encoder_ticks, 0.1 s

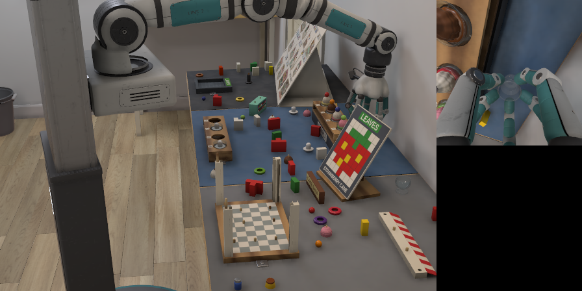R joints 2 78 38 1 69 48, 770 -13 55, -10 3 -99, 64 -76 -9, 34, tips 0 -25 146, 25 -8 146, 15 20 146, -14 20 146, -23 -8 146. Torso joints 751. Base. Camera -185 -1430 756, 29 86 -42, 94 -34 -3
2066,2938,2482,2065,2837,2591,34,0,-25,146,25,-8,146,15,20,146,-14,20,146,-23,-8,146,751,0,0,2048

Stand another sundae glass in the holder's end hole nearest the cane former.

2060,2859,2562,2065,2837,2596,19,0,-19,143,15,-5,141,9,13,142,-9,13,142,-13,-4,141,751,0,0,2048
